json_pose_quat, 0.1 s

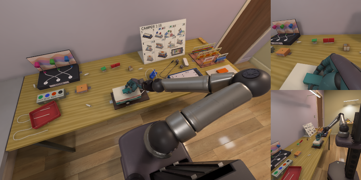R 427 49 95, 1 71 -70, 100 0 1, 13, tips 16 28 124, 15 66 125, 7 45 63, -11 43 56, -22 42 51. Base. Camera 8 130 733, 52 -18 -83, -32 -95 0
{"arm": {"position": [0.427, 0.049, 0.095], "rotation": [0.269, -0.652, -0.654, -0.275], "gripper": 0.013, "thumb": [0.016, 0.028, 0.124], "index": [0.015, 0.066, 0.125], "middle": [0.007, 0.045, 0.063], "ring": [-0.011, 0.043, 0.056], "little": [-0.022, 0.042, 0.051]}, "base": [0.000, 0.000, 0.000]}

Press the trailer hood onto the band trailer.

{"arm": {"position": [0.426, 0.049, 0.093], "rotation": [0.268, -0.652, -0.654, -0.274], "gripper": 0.000, "thumb": [0.016, 0.039, 0.121], "index": [0.017, 0.054, 0.122], "ring": [-0.010, 0.042, 0.056]}}
